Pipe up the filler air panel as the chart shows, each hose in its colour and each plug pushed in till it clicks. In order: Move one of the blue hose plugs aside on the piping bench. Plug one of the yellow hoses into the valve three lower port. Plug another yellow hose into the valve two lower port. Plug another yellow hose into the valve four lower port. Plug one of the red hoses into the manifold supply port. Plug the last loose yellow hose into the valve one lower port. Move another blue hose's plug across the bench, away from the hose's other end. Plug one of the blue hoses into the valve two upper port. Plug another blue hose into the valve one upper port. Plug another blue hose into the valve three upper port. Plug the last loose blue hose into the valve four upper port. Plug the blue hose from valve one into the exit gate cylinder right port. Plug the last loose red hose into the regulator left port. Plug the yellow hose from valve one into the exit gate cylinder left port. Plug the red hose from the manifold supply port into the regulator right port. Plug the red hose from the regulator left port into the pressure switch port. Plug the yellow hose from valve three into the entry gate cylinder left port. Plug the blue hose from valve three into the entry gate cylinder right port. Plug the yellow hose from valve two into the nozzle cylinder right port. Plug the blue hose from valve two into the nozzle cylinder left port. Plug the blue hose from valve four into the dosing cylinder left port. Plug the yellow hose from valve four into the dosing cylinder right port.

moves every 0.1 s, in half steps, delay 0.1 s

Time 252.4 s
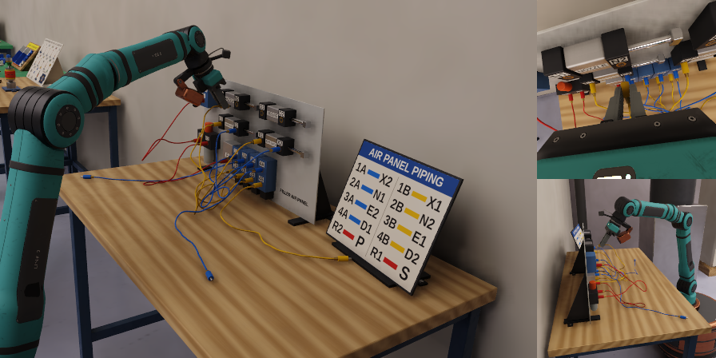C519 R469582666545584531557500418012

hold
hold
R504494501506500492500
R509492504510498485500
R511488505509498487500
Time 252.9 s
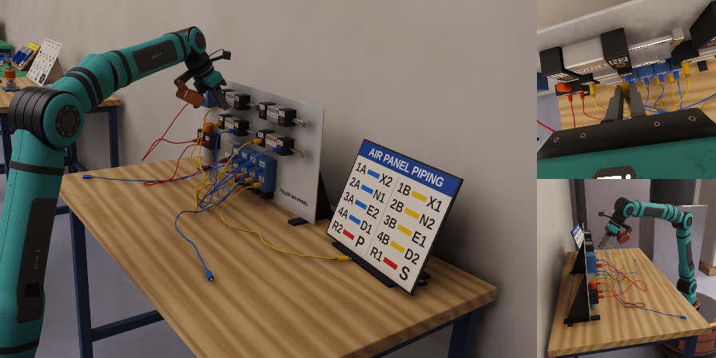C519 R470582666546583532557500418012

R511488505
R511492505
R511496505
R508496503501500498500
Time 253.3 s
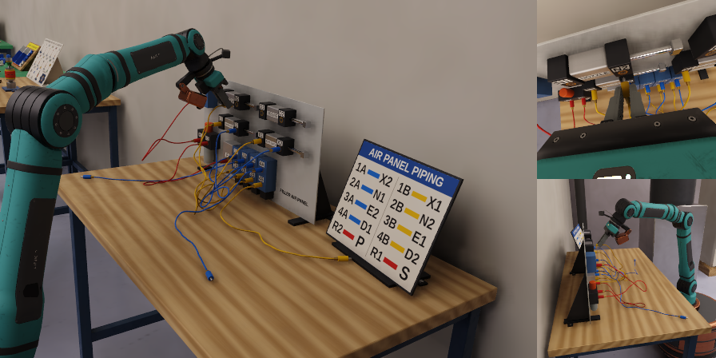C519 R472581668550579535558500418012

R508496503
R508496506
R509498504
R511498505
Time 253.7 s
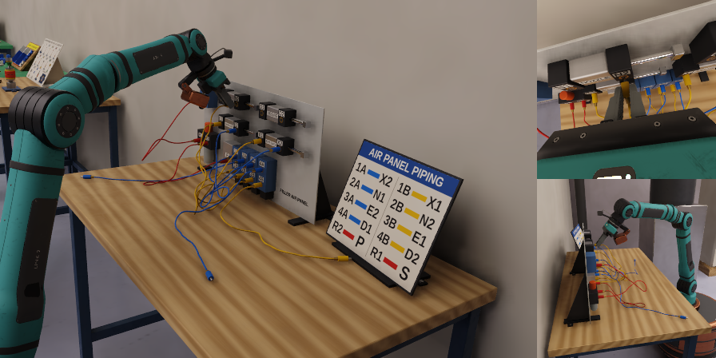C519 R474581669550579535557500418012

R513500506
R513500509
R515500510
hold
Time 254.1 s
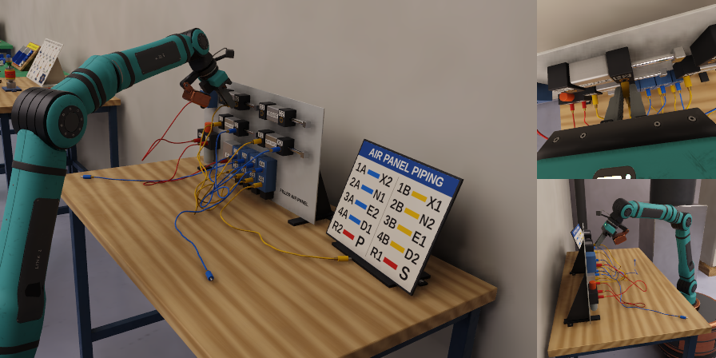C519 R475581669550579535557500418012

R508500503
R503500500
R498498496
R496498495
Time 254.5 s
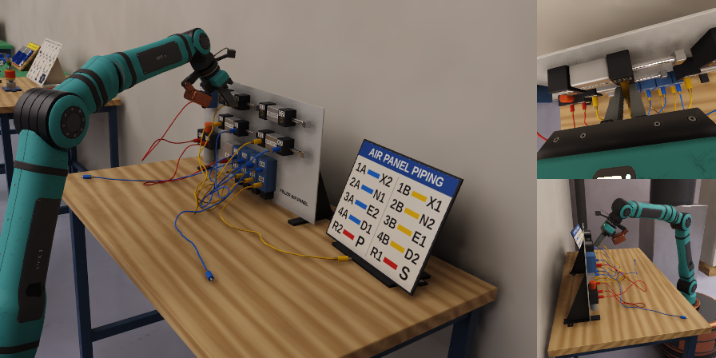C519 R475581670550579535557500418012

hold
hold
R498498496500502500516
hold
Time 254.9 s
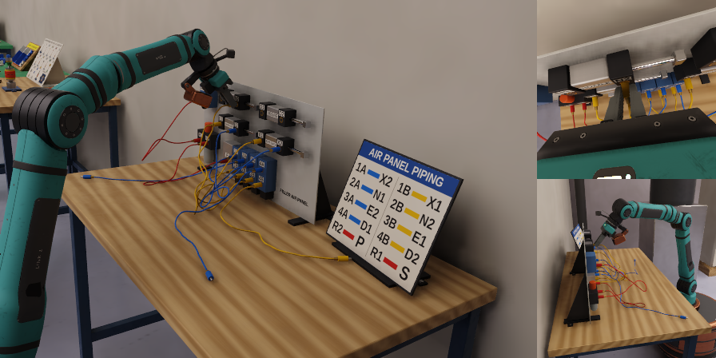C519 R475581670551578536558500418012

hold
R498496496
R491486492
R481472485
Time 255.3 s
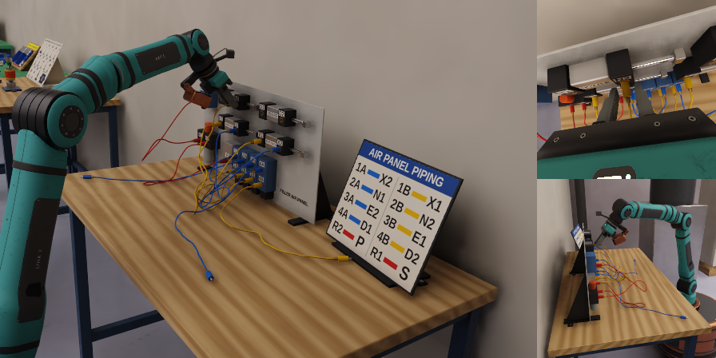C519 R475581670551579535557500418028

R463456472
R446448463
R434452459500506500500
R431468467499520502500
